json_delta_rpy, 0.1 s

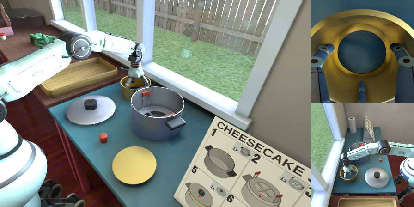R 647 -171 40, 1 0 -100, 97 -26 1, 142, tips 0 -80 145, 71 39 146, -69 39 146. Base. Camera -197 -688 646, 74 33 -59, 45 -89 6

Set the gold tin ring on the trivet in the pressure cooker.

{}
